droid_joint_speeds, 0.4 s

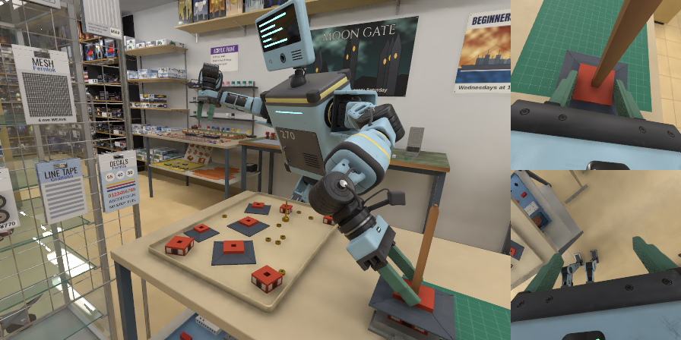R joints 132 60 -77 119 -79 104 -119, 438 -278 314, 17 0 -98, 0 -100 0, 110. L joints 116 51 -123 47 64 -81 -65, 519 717 83, -24 72 -64, 95 32 0, 57. Torso joints 403. Base. Camera 976 865 386, -58 -78 -25, -81 59 3

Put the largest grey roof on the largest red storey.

[0.00, 0.00, 0.00, 0.00, 0.00, 0.00, 0.00, 0.00, -0.07, -0.04, 0.01, -0.06, 0.00, 0.03, 0.02, 0.57, 0.000, 0.000, 0.000, 0.000]
